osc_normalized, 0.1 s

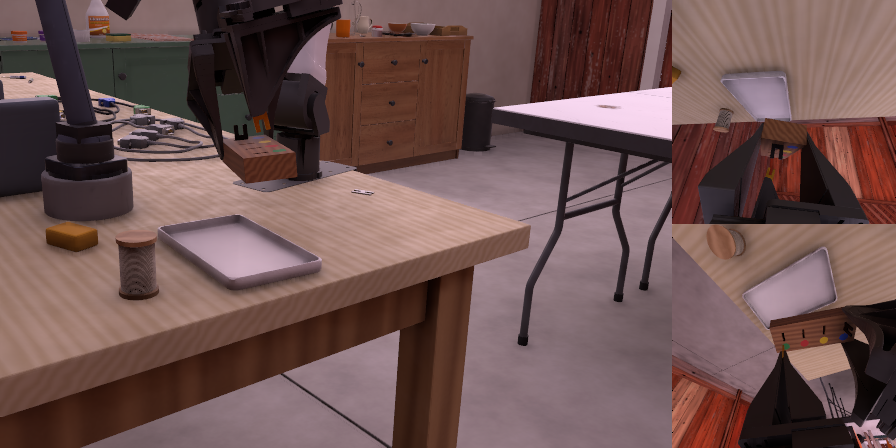R 255 19 154, 18 18 -97, -85 52 -6, 1. L 178 81 93, 57 -26 -78, 52 85 9, 50. Camera 743 -466 258, -59 75 -31, 78 63 3

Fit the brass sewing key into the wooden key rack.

[0.004, 0.009, -0.009, 0.008, -0.002, 0.001, 1.00, 0.000, 0.000, 0.000, 0.000, 0.000, 0.000, -0.05]
